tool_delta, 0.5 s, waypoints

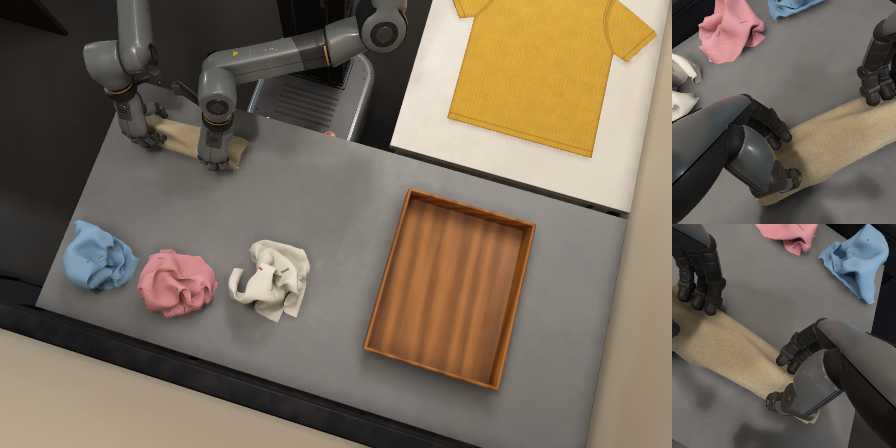R -423 1125 473, 25 93 26, -23 32 -92, 36, tips 17 20 124, 26 73 125, 6 73 124, -15 73 121. L -291 1124 425, -8 94 34, 22 -32 92, 36, tips 17 -21 123, 26 -73 125, 6 -73 125, -15 -73 121. Base. Camera 1165, 0 98 20, 100 0 0

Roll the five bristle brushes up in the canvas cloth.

R501492491487500498499t500500500i500500500r500500500 L500508493514501503499t500500500i500500500m500500500r500500500 B500500500
